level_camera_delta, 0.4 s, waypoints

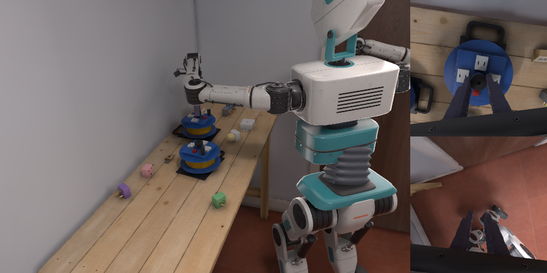R 635 635 1497, 0 100 0, 70 -1 -71, 25. L -81 672 1526, 0 100 0, 8 -1 100, 32. Base. Camera 794, -3 47 88, 100 7 0

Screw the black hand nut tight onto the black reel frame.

R500499500500500501500 L501500500500596500468 B500500500
